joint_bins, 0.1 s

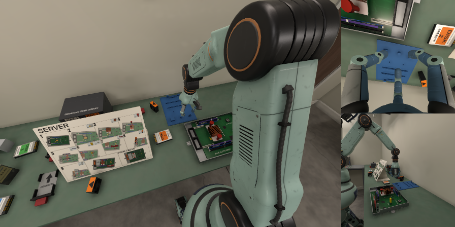R joints 3 23 108 0 42 -74, 462 -25 131, 1 -1 -100, 32 95 0, 51, tips 0 -34 146, 29 17 146, -29 17 146. Torso joints 300. Base. Camera 42 190 695, 59 -17 -79, -27 -96 0

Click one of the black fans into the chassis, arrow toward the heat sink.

120 137 112 127 135 117 93 128 128 128 128 128 128 128 128 128 128 128 128 128
